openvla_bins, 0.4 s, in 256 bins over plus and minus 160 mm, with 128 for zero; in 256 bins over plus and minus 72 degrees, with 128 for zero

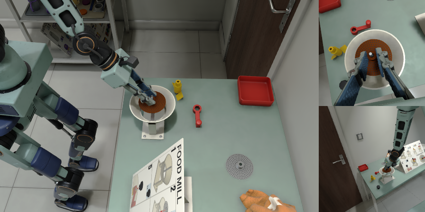R -33 -31 917, 59 52 61, -12 81 -57, 21. Camera 888, -2 -58 -82

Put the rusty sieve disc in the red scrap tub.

145 100 100 128 127 127 0
